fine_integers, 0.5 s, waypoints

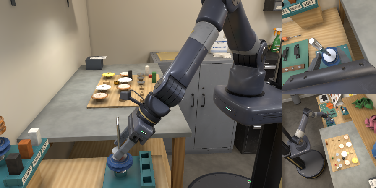R 639 301 922, 64 -5 -76, -6 -100 1, 54. Base. Camera 653 862 1302, -14 -92 -36, -99 15 -2
63949,30130,92223,29203,-852,10675,5436,0,0,0

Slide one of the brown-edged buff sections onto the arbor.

60116,27590,96706,29209,-971,10761,9236,1,-3,-1
